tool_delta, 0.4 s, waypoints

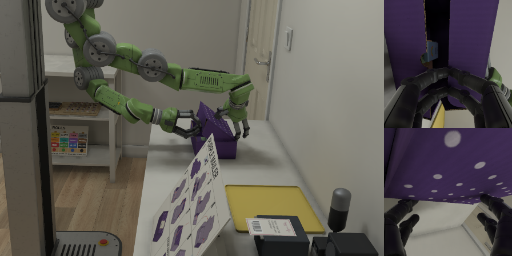R 184 589 1651, -1 79 61, -56 -51 65, 102, tips 19 -56 148, 18 62 146, -18 61 147, -18 -61 147. L 55 590 1622, 97 24 10, 24 -97 2, 0, tips 18 9 143, 18 -5 142, -18 -5 142, -18 8 142. Base. Camera 689, 2 34 94, 100 -5 0

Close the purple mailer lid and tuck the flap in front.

R500502504500500502499t500499500i500498501m500500500r500500500 L502501497520499499510t500507503i500490503m500491503r500506503 B500500500
